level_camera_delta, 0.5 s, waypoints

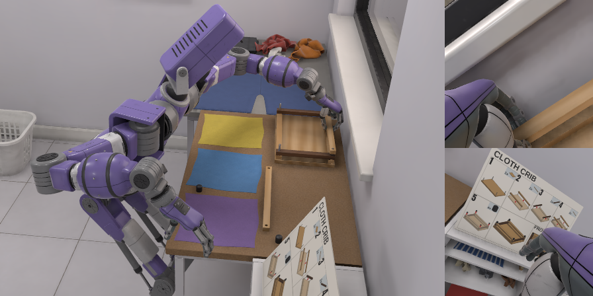R -53 1005 1136, 0 100 0, 94 0 -33, 96, tips 15 -12 123, 21 106 124, 4 106 125, -13 107 122. L 465 1132 1976, 2 100 -2, -100 2 8, 17, tips 15 -31 125, 24 -62 125, 7 -63 125, -10 -43 56. Base. Camera 1209, 2 53 85, 100 -3 0

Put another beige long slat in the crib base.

R500500500 L500511500500500500485t501495498i500503499m499502499r500500500
